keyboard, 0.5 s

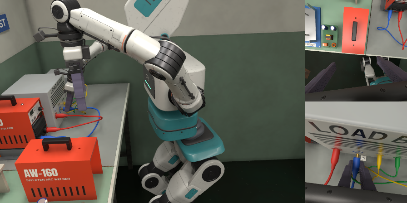R -474 627 1172, -34 94 -1, -2 0 100, 20. L -235 339 709, 0 100 0, -25 0 97, 128. Base. Camera 1484, -2 46 89, 100 4 0

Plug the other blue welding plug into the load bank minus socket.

R> a13 x20
